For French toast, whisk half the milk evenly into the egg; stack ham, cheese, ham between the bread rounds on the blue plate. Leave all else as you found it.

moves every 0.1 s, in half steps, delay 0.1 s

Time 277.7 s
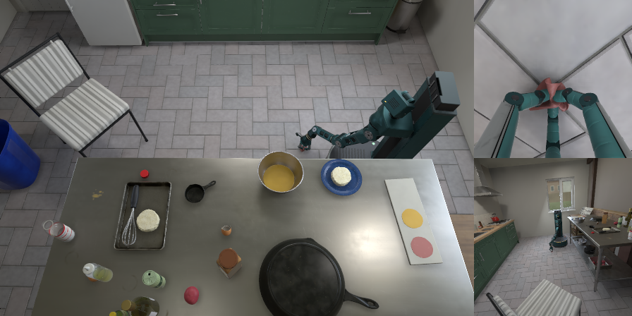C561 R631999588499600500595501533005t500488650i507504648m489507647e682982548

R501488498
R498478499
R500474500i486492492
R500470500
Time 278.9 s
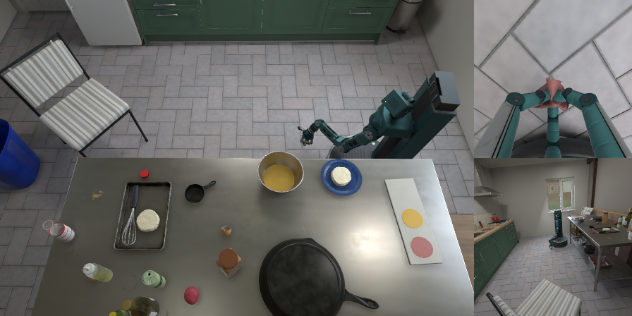C561 R631999588500600500595500532005t500489651i507504649m489506648e688986541

R500490500
hold
Ri485491490
hold
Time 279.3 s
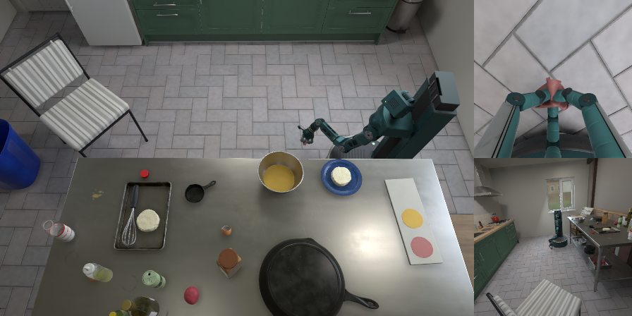C561 R631999588500600500595500532005t500489651i507504649m489506648e688986540

hold
hold
R500494500
R500486500e500488500
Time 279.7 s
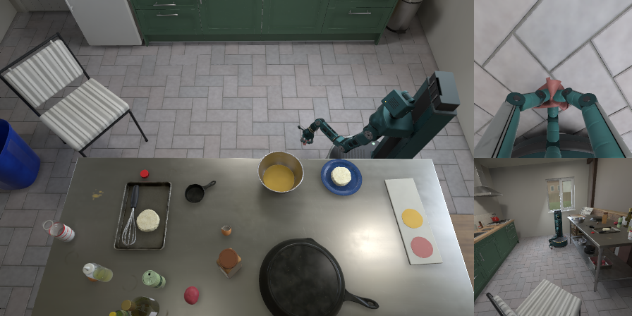C561 R631999588500600500595500532005t500489651i507504649m489506648e688986541

R500480500e500478500
R500474500e499468502
R500468500e500466500
R500460500e500460500
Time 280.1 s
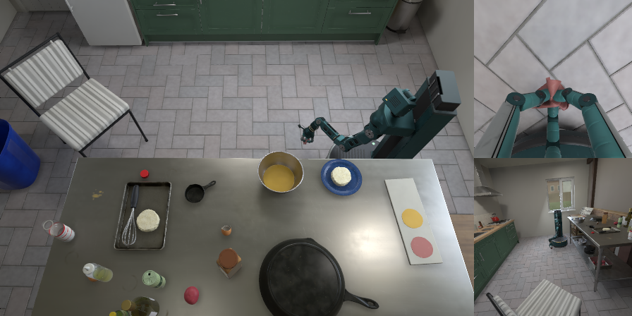C561 R631999588500600500595500532005t500489651i507504649m489506648e688982541

R500454500e500458500
R500450500e500456500
R500448500e500456500
R500450500e500456500
